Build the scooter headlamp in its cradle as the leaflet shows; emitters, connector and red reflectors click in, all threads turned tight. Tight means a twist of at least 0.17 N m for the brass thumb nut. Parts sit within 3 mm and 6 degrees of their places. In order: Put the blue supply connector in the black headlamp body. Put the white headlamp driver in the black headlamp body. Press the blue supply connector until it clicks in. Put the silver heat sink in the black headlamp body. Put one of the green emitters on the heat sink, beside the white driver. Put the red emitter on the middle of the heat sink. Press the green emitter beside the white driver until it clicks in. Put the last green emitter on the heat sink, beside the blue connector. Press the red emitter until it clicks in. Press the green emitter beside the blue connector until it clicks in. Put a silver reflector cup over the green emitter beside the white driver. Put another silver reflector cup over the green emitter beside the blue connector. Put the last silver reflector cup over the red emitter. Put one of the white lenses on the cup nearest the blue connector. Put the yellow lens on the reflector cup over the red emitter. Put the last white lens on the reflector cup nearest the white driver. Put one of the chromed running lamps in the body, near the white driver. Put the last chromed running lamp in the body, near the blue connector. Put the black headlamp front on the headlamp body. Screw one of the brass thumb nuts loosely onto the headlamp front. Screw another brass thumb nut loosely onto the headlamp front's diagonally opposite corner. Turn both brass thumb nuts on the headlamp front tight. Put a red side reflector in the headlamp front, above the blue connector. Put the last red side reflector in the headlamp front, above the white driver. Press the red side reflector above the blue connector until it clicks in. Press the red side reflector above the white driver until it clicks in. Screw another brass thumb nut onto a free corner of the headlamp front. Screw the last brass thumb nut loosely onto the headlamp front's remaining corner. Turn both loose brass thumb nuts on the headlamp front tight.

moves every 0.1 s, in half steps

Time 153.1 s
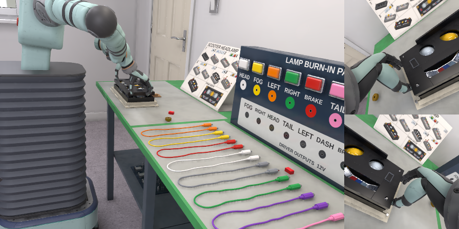C518 R472576560492598517596502529052t508507604i516572606m504573605e450503477 L444576627507598483412498452053t509492604i517426605m503427606e406509692

R495510504 L499510497
R495508504 L499508497
R495504504
hold
L499498497
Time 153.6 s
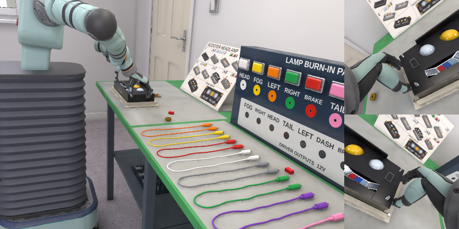C518 R472578560493598517596502529052t508507604i516572606m504573605e450505477 L444578627507598483412498452053t509492604i517426605m503427606e405511692

hold
Ri501498500
R498498499t504499500i501500500 L496498503t504500501
R502498492t504497500i501502500m500502500 L492498509t504503501i501500500m500498500
R503496486500502500500t503496500i501504500m500503500 L492498514500502500500t503504501i501499500
R503492486t502496500 L491494516t502504500i500498500
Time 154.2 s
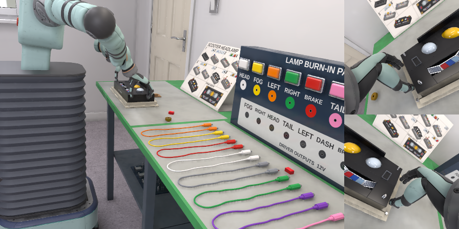C518 R473578558492598518596502528057t512505604i517575606m504575605e449504476 L444578629507598483412498452057t512495605i518426605m503426606e404510694

R500476491 L492476509
R498458499500498500500 L495458504e503468506
R494456510498496499500 L497462505e503468506
R488466525498492499500 L496472507500502500500
R477476558497484498500e534516537 L496482511502506501500
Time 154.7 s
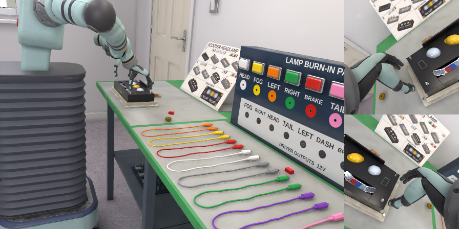C518 R472570562492598516595502533060t513503604i517576606m504576605e450499476 L443571631507598483411498454059t513497605i518425605m503425606e403504696

R466482586493476496500e553536562 L493490517503510499500
R458488600493470496500e555550581 L489498528504514500500
R454494607493468496500e556552597 L486502538505518503500
R456494608492468493500e551546606 L484506546506524501500
R454494607494468494500e541538612 L481510551508528502500
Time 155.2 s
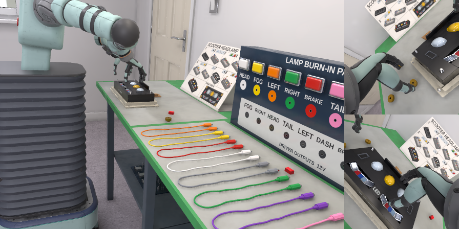C518 R461568589493600507582502558060t513503604i517576606m504576605e465511499 L440572641503599487405499470059t513497605i518425605m503425606e394500703

R454494607495468493500e532530614 L479510555508528502500
R455494605495470493500e524524617 L479512555509528500500
R456496604495470493500e514518613 L480512553509528500500
R457500597497470494500e505514606 L481510554509528500500
R465510575498476495500e496514578 L481510554509528500500
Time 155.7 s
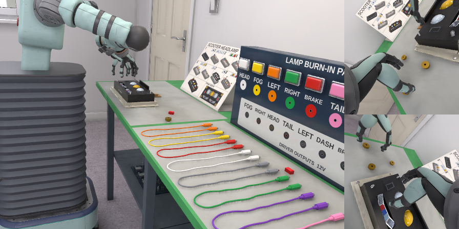C518 R450569618499600500562501578060t513503604i517576606m504576605e471517530 L435576657500600495400500496059t513497605i518425605m503425606e379494711

R477520549499484497500 L482510549509528500500
R489520524501492498500 L485508540507522499500
R494518506 L489506528505516498500
L492502514
R499502497 L498498503502502501500
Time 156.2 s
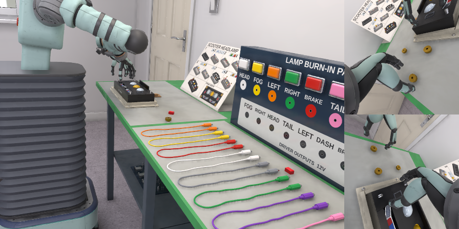C518 R448573623500600500558500582060t513503604i517576606m504576605e469520538 L432578666500600500401500512059t513497605i518425605m503425606e370490714

hold
hold
L497522496t500497500i500503500m500503500
R499496497 L498542495t500492500i500508500m500505500
L498538495t500490500i500506500
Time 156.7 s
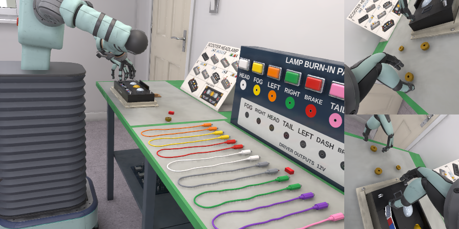C518 R448573623500600500558500582060t513503604i517576606m504576605e469521537 L432584665500600500401500512051t513492605i518430605m503429606e372494714

L497526496t500495500i500505500m500505500
L498518499t500496500i500504500m500505500
L499510497t499500500i500501500m500501500
L499504497t500495499i500504499m500502499
Lt500499500i500502500m500502500
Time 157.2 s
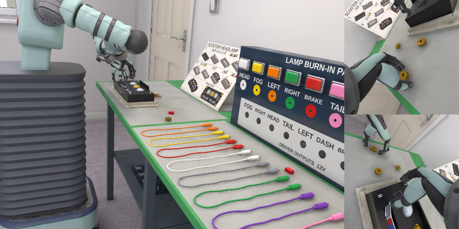C518 R448573623500600500558500582060t513503604i517576606m504576605e469521537 L432588665500600500401500512040t513486604i517435605m503433605e373498713

Lt500496500i500503500m500503500
Lt500490499i500507500m500505500
Rt500504500i500498500m500497500 Lt500497500i500502500
Rt500507500i500492500m500492500 Lt500494500i500506500m500508500
Ri500489500m500489500 Lt500493500i500504500m500511500
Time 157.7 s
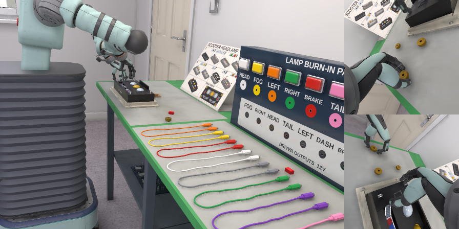C518 R448573623500600500558500582052t513507604i517571606m504571605e469521537 L432588665500600500401500512027t513480604i517441605m503440605e373498713

Rt500506500i500494500m500495500 Lt500497500m500505500
Rt500505500i500496500m500496500 Lt500497500i500505500m500505500
Rt500501500i500499500m499500500 Lt500502500i500504500m500500499
Rt500505500i500496500m500498500 Li500504500
Rt500501500i500498500 Lt500495499i500502499m501502499
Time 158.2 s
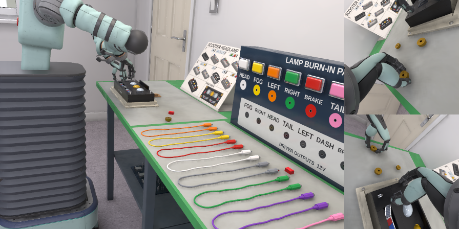C518 R448573623500600500558500582040t513513604i517565606m503566605e469521537 L432588665500600500401500512021t513479604i517446605m503445605e373498713

Rt500504500i500497500 Lt501487497i500505498m501505499
Rt500501500i500501500 Lt501488497i500503498m500504499
R499494497i500501500 L499494497t501490497i500504499m500504499
R498482499 L499476497t500490497i500505499m500505498e502480501
R495472504 L500456500m500506498e499464502
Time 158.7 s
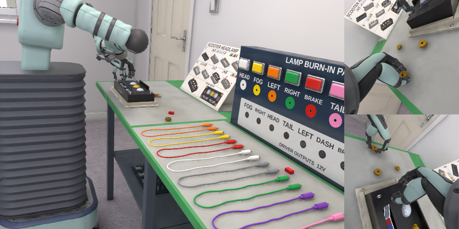C518 R448572623500600500558500582038t513514604i517565606m504565605e469520538 L432586665500600500401500512017t513475604i518446605m503445605e372496713

R489478515 L501452503500498500500e494460503
R483494530 L506458510500496500500
R472518553500502500500 L520462530500488500500t501488497i499507498m501507498
R461536570500504500500 L532468550500482500500t501487496
R463536566 L534474554500480500500t501485495i499508497m501508497
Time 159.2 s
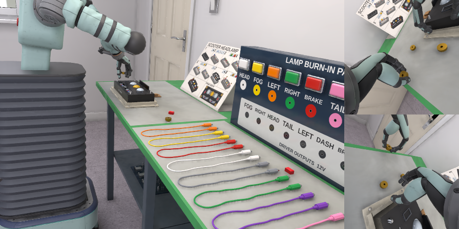C518 R442575636499600499559501581038t513514604i517565606m504565605e466523551 L438575673500600500400500502016t513475604i517447605m504446605e370487714

R473526549501502498500 L529478546500482500500t500490498i500505499m500506498
R485512523 L518484526
R494502503 Li500504499
Lt500489497
hold
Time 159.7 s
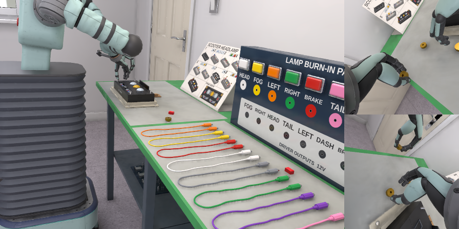C518 R439578641500600500560500580038t513514604i517565606m504565605e462526558 L441573678500600500400500496016t513476604i518447605m503446605e370485714

R498502499
R498522499e496506500
R497540498e492516498
R497536496
R499526497502500501500
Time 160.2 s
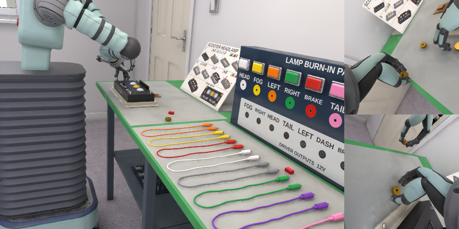C518 R439586642500600500560500580038t513514604i517565606m504565605e460529558 L441573678500600500400500496016t513475604i517447605m503446605e370485714

R499516497
R499510497
R499504497
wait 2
Rt500502500i500497500m500497500
Rt500508500i500491500m500492500
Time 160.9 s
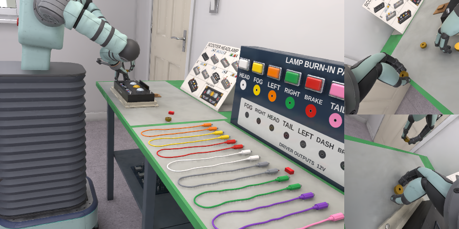C518 R439588642500600500560500580037t513515604i517564606m504564605e459531557 L441573678500600500400500496016t513475604i517447605m503446605e370485714

Rt500511500i500487500m500488500
Rt500511500i500494500m500490500
Rt500503500i500494500m500495500
Ri500496499m500500499
Rt500506498i500492498m500498499
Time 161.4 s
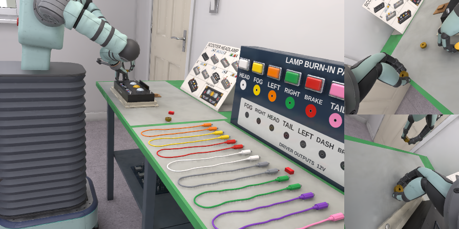C518 R439588642500600500560500580020t513522605i518554606m504555606e459531557 L441573678500600500400500496016t513475604i517447605m503446605e370485714

Rt501513496i500490497m500497498
R499494497i500492498 L498496495500498500500
R498476499i499491498m500495499 L496494482500494500500
R499454497500498500500i499491497 L495492468501490498500
R503434490500488500500 L493490450501486498500
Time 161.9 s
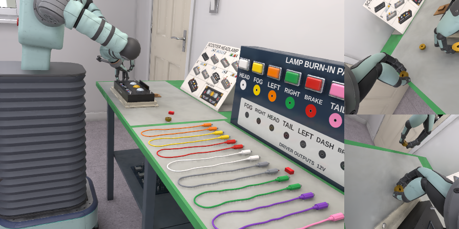C518 R439584642500600500559500580017t513524604i518553606m503554605e461529557 L440573675500600500400500491016t513475604i517447605m503446605e371486713

R510424483500476500500e537442479 L490490440500482500500e540512490
R519434470500456500500t502513497m500496498 L492490436500482500500m501507497
R528450458500438500500t502515496i500491497m500495498 L492490436502482501500t500487496i500506498
R529468452500428500500t502517495i500489496 L490490435502482501500t500485495i500507498m501508496
R529482452499426502500 L490488435500482500500t500484495
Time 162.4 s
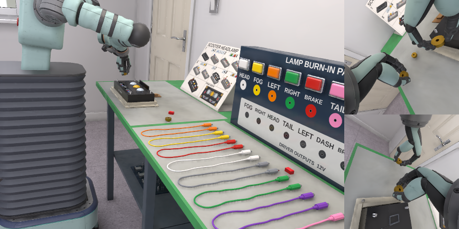C518 R444569633500600500518500598016t513524604i518552605m503553605e471513543 L438571658500600501403500475016t513475604i518448605m504446605e384491710

R530488455499426502500i499489496 L489490437500482500500
R532488456500426500500 L491490438500482500500t501485495e567516462
R533490454500426500500 L491490438500482500500
R533490454500428500500 L491488438500482500500
R532490456501426503500 L491488438500480500500
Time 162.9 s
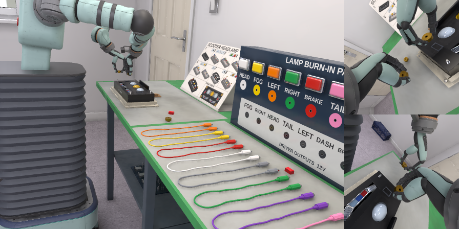C518 R453567621501600499451501587016t513524604i518552605m503553605e474503532 L435569642500600500409500458016t513475604i518448605m504446605e401496699

R530492455501424503500 L491490438500482500500t501488496i499505498m500508497
R530490455502426501500 L493492448500486500500t501486496i499506498
R528490454500426500500 L494492462500488500500t501485495i499507498m500509497
R527492456498426499500 L495494481t500487496i500505499m500508497
R529492457498426499500 Lt500490497i500503499m500507497
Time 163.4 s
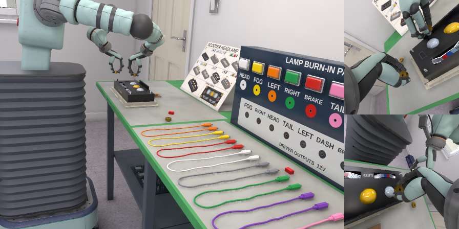C518 R460565609500600501409500541016t513524604i518552605m503553605e473506533 L434567630500600500415500447016t513475604i517448605m504446605e413497686

R531492458497426501500
R529492457497424501500
R528492454498424499500
R529492452498426499500
R530492455498426499500m501494498
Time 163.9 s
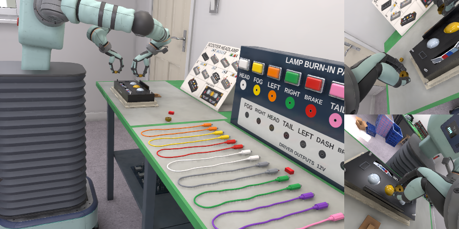C518 R469563596499600500406500466016t513524604i518552605m503553605e473503538 L434567630500600500415500447016t513476604i518447605m503446605e413497686

R530492455498426499500
R530494455498426499500
R530498455498426499500
R526508457498432499500e503484495
R522516464498442499500e502482497
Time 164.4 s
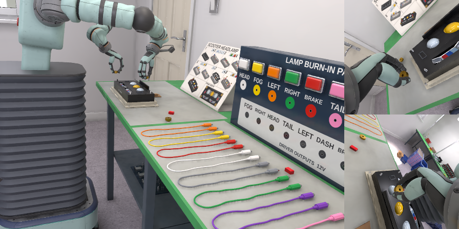C518 R477563584499600500448500415016t513524604i518551605m504553605e474499538 L434567630500600500415500447016t513476604i518447605m503446605e413497686

R515518477498462499500e499496497
R504516489500484500500
R497510496501496498500
R498500499
hold
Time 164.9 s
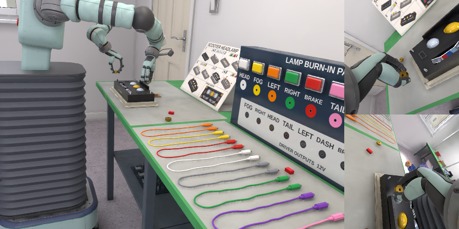C518 R479567581500600500464500407016t513524604i518551605m504553605e474500537 L434567630500600500415500447016t513476604i518447605m503446605e413497686

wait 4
R497496501
hold
Rt503517495m500494497
hold
hold
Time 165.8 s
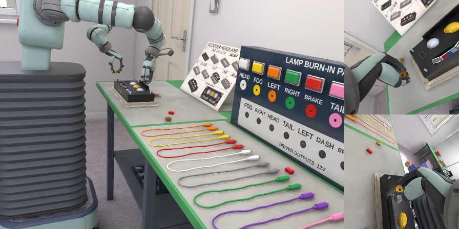C518 R479567581500600500463500407016t514523604i518552605m504553605e474500537 L434567630500600500415500447016t513476604i518447605m503446605e413497686

B500496500
B499484501
B498471502
B498468503
B499476502
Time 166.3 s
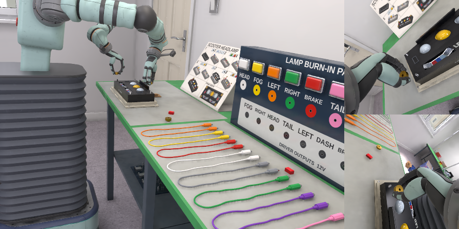C518 R483567572500600500464500407016t514523604i518552605m504553605e477500528 L437567621500600500415500447016t513476604i518447605m503446605e416497677

hold
hold
hold
hold
hold
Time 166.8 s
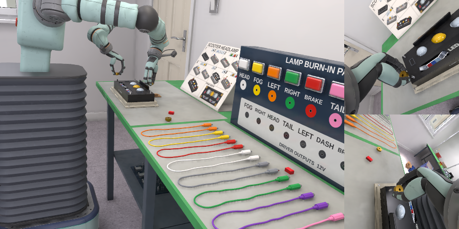C518 R483566572500600499464499407016t514523604i518552605m504553605e478500527 L437568620500600499415500447016t513476604i518447605m503446605e416497675

hold
hold
Rt501517495i499490497
hold
hold
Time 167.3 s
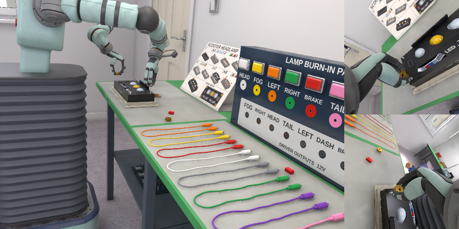C518 R484567570500600500464500407016t514524604i518552606m504553605e478500526 L438567619500600500415500447016t513476604i518447605m503446605e417497675

R497512501 L497510501
R498526499 L500522500
R500522500 L500522500
R500512500 L498514499
R498508499 L498508499
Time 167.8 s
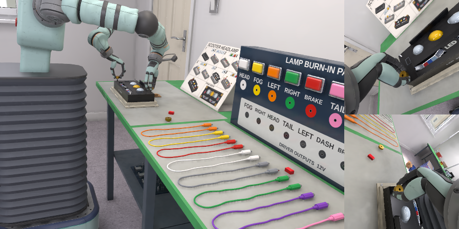C518 R484572570500600500464500407016t514524604i518552606m504553605e478504527 L438572619500600500415500447016t513476604i518447605m503446605e416501675

R497504498 L498504499
R497502498t500517494i499489496 Lt500489497m500507497
Lt500487496i500504499m500508497
L498502499t501485495i500506498
Lt501484495m501509496
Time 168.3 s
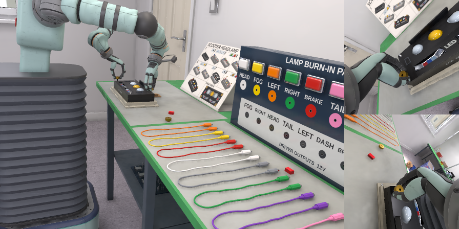C518 R484572570500600500464500407016t514524604i518551605m504553604e478504527 L438573619500600500415500447016t513475604i518448605m503446605e416501675

hold
L497500501
L497498501
L498498499
L499500497
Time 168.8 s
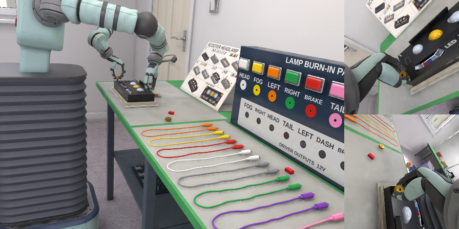C518 R484572570500600500464500407016t514524604i518551605m504553604e478504527 L438573619500600500415500447015t514475604i518448604m504446604e416501675

L499502497
hold
L497502498
hold
hold
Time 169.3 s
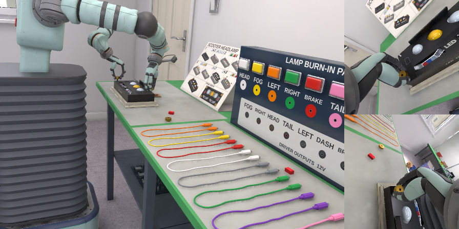C518 R484572570500600500464500407016t514524604i518552605m504553604e478504527 L438573619500600500415500447015t514475604i518448604m504446604e416501675

L498500499
L497500501
L498500499
hold
L497502496
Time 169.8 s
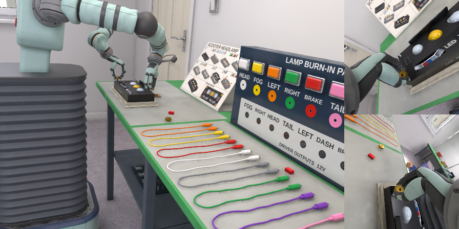C518 R484572570500600500464500407016t514524604i518552605m504553604e478504527 L438573619500600500415500447015t514475604i518448604m504446604e416501675

L497504498
hold
hold
Rt499517495i499490497 L497500501
hold
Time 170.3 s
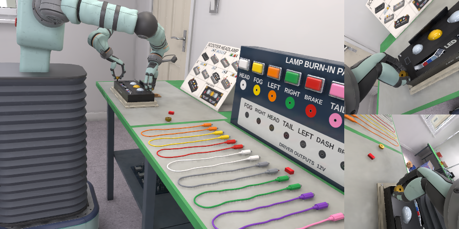C518 R484572570500600500464500407016t513524604i518552605m504553604e478504527 L438573619500600500415500447015t514475604i518448604m504446604e416501675

L498500499
hold
R497500501 L499502497t499485495i499505499
L498504499
hold
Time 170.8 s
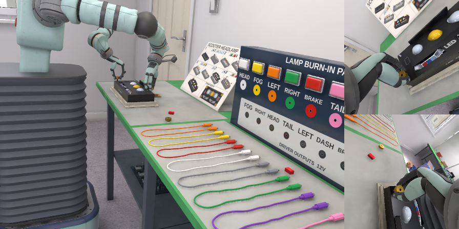C518 R484572570500600500464500407016t512524604i517552605m504553604e478504527 L438573619500600500415500447015t514475604i518448605m504446604e416502675

hold
R498498499 L497500498
R499496497t502517495 L497498496
R500496496 L497498496504500497500e502510497
R500498496 L498498495506500497500e500522496
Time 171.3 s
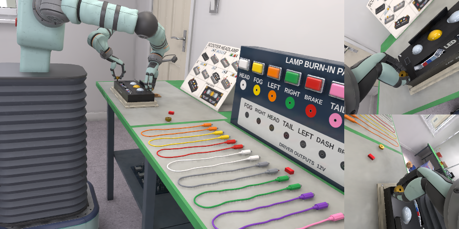C518 R484572570500600500464500407016t512524604i517551606m504553605e478504526 L438573619501600502415502447015t514475604i517448605m504446604e416502674

R499500497 L498500495e499520497
L497502498e497512501
R498502499 L497502501t498490497i500502499m500507497
L498500499
hold
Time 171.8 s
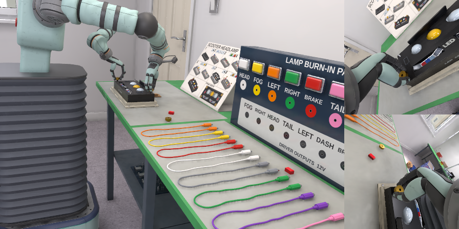C518 R484573570500600500464500407016t512524604i517552606m504553605e478505526 L438574618501600503415503447016t513475604i518447605m503446604e416505674

hold
hold
R498502499 L498502499
R498506499t503518494 L498506499
R498504499
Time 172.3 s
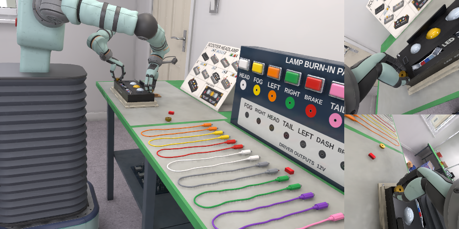C518 R484574570500600500464500407016t512524604i517552606m504553605e478505526 L438575618501600503415503447016t513475604i518447605m503446604e416506674

R498502499500504500500 L498500499500502500500t500489497
R498500499500528500500 L497500498500510500500
R497498498500558500500 L497500498500524500500
R496498500500586500500 L496500500500546500500t500488496i500505499m501509497
R496500500500606500500 L496500500500566500500t500486496i500506499e460478547
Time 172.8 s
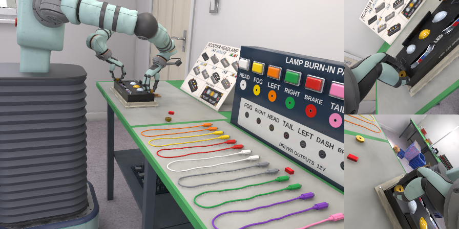C518 R484574570500600500423500436016t513524604i517552606m504553605e478505525 L438575618502600503405503470016t513475604i518447605m503446604e413506678

R496500500500612500500 L496500500500580500500
R496498500500614500500 L494500499500586500500t500485495e456448546
R496500503500614500500 L496500500498584499500
R496500503500614500500 L496498500498582499500e470440525
R496498503501614498500 L496498500500578500500
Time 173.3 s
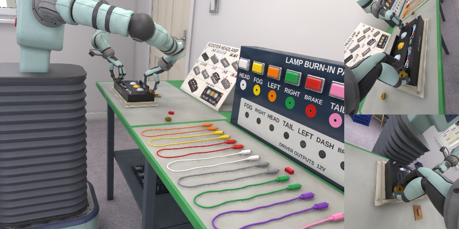C518 R483574570500600498407501537016t514524604i517552606m504553604e476506506 L437575618504600501411503545015t513475604i518448605m504446604e403492689

R498500503503614499500 L497500501500574500500
R499500502503608499500e478484424 L497500501499570502500
R499498502503598499500t499517495i500489496 L497498501499568502500
R501500503503584499500 L499498502500568500500
R501500503502570501500 L499500502500568500500
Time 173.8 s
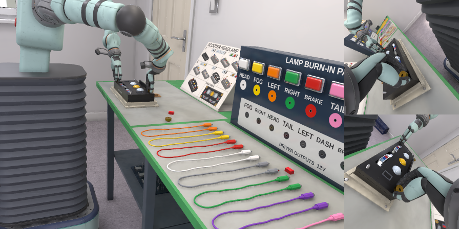C518 R483574570500600499467501594016t514523604i518551605m504553604e471501487 L437575618504600499451503587015t514475604i518449605m504446604e405478685

R502498501500560500500 L499500502499570502500
R502500501500554500500 L499500502499574502500
R502500501501548498500 L499500502500580500500
R500498500501544498500 L499498502502588501500e545496445
R500500500500544500500 L502500501502594501500
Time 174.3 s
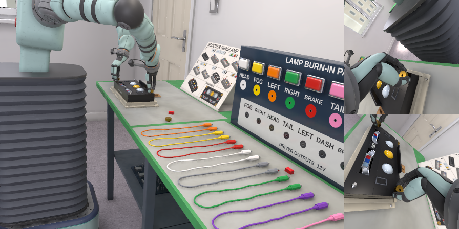C518 R483574571499600500520500598016t513523604i518551605m504553604e470495484 L436575619501600496530503595015t514475604i518448605m504447604e416471672

R502500501500546500500 L502500501502598501500
R502500501499548497500 L502500501500598500500e542520441
R502500501499550497500 L502500501500598500500
R502498501499556497500t501519494i499491497m500496499 L502500501501600498500e536520435
R503498499499564497500 L503500499501600498500
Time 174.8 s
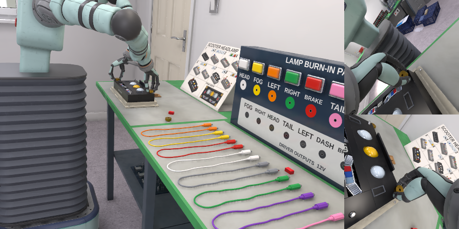C518 R483574571499600500564501577016t512523604i518551605m504553605e468504483 L437575620498600496594503533015t515475604i518448605m504447604e425475656

R503500499499574497500 L503500499502598501500t497485495
R503500499499578497500e512540541 L502500497502596501500
R504498500499568497500 L502500497501580498500
R503498499498552499500 L501500498500556500500
R503498499498530499500t502518494m500495498 L499500497500530500500
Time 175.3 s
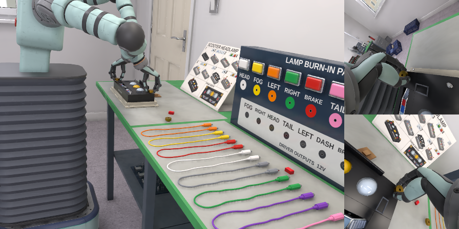C518 R484574571499600501596501528016t512523604i518551605m504553605e470513491 L438575620496600499594503465015t514475604i518448605m504446604e430473639

hold
hold
R499496497t502514496i499494498m500497499 L496496495t498489497i499504499m500507498
R497494496498496499500t501505499i500498499m500499499 L494492494t499496499i500501499m500502499
R497494496498488499500t500499500i500501500m500501500 L496494495500492500500t500501500i500499500m500499500
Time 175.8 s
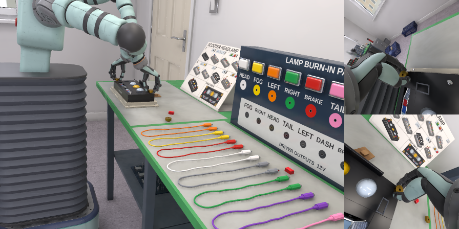C518 R484574571499600501596501528017t513522604i518552605m504553605e470514492 L438574620496600499593503464017t515476604i518447605m504446605e430473638

R497496496499478497500t499498500m500501500 L496494495500482500500t500501500i500499500
R497496498501460498500t499498500i500501500m500502500 L495494497500466500500t500502500i500498500m500498500
R497496498500442500500t499498500i500502500m500503500 L496496500500450500500t499502500i500498500m500498500
R497496498498426499500t499495500i500507500m500506500 L496498500500432500500t499505500i500493500m500494500
R497496501498416499500t500495500i500509499m500506500e495452472 L497500501498418499500t499506500i500492500
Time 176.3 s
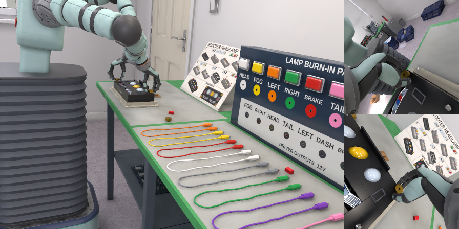C518 R483574570499600500572500570027t512518605i518558606m504558605e468508484 L437574619497600498599503510026t514480604i518442605m504441605e428474647

R497496501500420500500t500497500i499509499m500505500 L497498501498412499500t499505500
R497496501500428500500i499504500 L496498503500410500500t499502500i500498500
R498496499500438500500 L495498502500410500500m500499500
R498496499500446500500i500498500 L496498500500410500500
R498496499500450500500 L498496499500410500500
